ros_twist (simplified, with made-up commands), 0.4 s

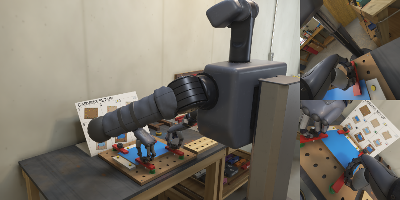R 415 -26 53, 0 2 -100, 90 43 0, 25, tips 16 26 124, 24 66 125, 6 66 125, -10 42 56, -22 42 51. L 391 174 52, 0 0 -100, 95 31 0, 25, tips 15 -27 124, 24 -66 125, 6 -68 125, -10 -43 56, -22 -42 51. Base. Camera -507 762 628, 79 -55 -26, -57 -82 0

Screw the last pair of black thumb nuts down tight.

right_twist: {linear: {x: -0.001, y: 0.000, z: 0.002}, angular: {x: 0.00, y: 0.00, z: -0.64}}
right_gripper: {position: 0.010}
right_thumb: {thumb_x: 0.000, thumb_y: 0.000, thumb_z: 0.000}
right_index: {index_x: 0.000, index_y: 0.000, index_z: 0.000}
right_middle: {middle_x: 0.000, middle_y: 0.000, middle_z: 0.000}
right_ring: {ring_x: 0.000, ring_y: 0.000, ring_z: 0.000}
right_little: {little_x: 0.000, little_y: 0.000, little_z: 0.000}
left_twist: {linear: {x: 0.001, y: -0.001, z: 0.000}, angular: {x: 0.00, y: -0.01, z: -0.64}}
left_gripper: {position: 0.010}
left_thumb: {thumb_x: 0.000, thumb_y: 0.000, thumb_z: 0.000}
left_index: {index_x: 0.000, index_y: 0.000, index_z: 0.000}
left_middle: {middle_x: 0.000, middle_y: 0.000, middle_z: 0.000}
left_ring: {ring_x: 0.000, ring_y: 0.000, ring_z: 0.000}
left_little: {little_x: 0.000, little_y: 0.000, little_z: 0.000}
cmd_vel: {linear: {x: 0.000, y: 0.000}, angular: {z: 0.000}}
